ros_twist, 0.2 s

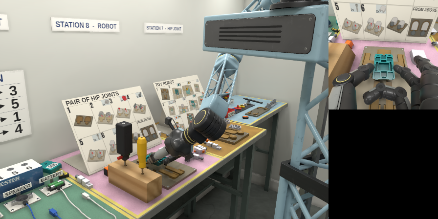R 479 206 57, 69 32 -65, 42 -91 -1, 52, tips 0 -37 176, 30 90 178, 0 38 179, -30 -25 119. Camera -384 599 510, 87 -42 -27, -43 -90 1

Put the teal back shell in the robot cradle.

twist: {linear: {x: 0.000, y: 0.001, z: -0.006}, angular: {x: 0.00, y: 0.00, z: 0.00}}
gripper: {position: 0.037}
thumb: {thumb_x: 0.000, thumb_y: 0.000, thumb_z: 0.000}
index: {index_x: 0.000, index_y: 0.000, index_z: 0.000}
middle: {middle_x: 0.000, middle_y: 0.000, middle_z: 0.000}
ring: {ring_x: 0.000, ring_y: 0.000, ring_z: 0.000}
